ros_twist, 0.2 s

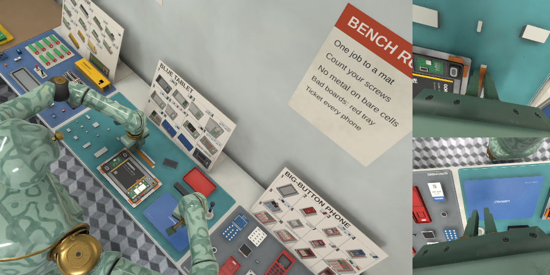R 404 -324 86, 0 0 -100, -16 99 0, 13. L 508 78 12, 0 1 -100, 100 -1 0, 11. Base. Camera 57 -499 1282, 48 27 -84, 68 -72 15

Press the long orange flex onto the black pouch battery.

right_twist: {linear: {x: 0.000, y: 0.000, z: 0.000}, angular: {x: 0.00, y: 0.00, z: 0.00}}
right_gripper: {position: 0.013}
left_twist: {linear: {x: -0.018, y: -0.006, z: 0.055}, angular: {x: 0.00, y: 0.00, z: 0.00}}
left_gripper: {position: 0.010}
cmd_vel: {linear: {x: 0.000, y: 0.000}, angular: {z: 0.00}}
